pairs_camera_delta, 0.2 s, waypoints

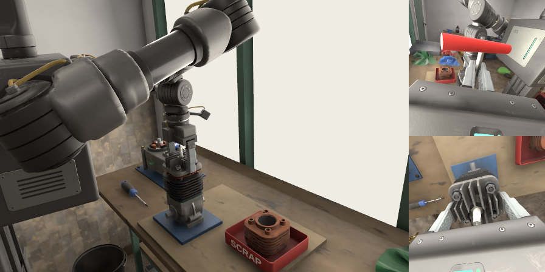R -66 78 870, 6 94 33, 60 22 -77, 92. L -141 -154 1006, 25 30 -92, -97 14 -21, 9. Base. Camera 565, -6 -94 -32

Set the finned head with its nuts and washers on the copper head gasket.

R: position x=+0 y=+2 z=+0 rotation rx=+0.0 ry=-0.2 rz=-0.1 grip=-10 | L: position x=+0 y=+0 z=-1 grip=-5 | base forward=+0 left=+0 turn_left=+0.0
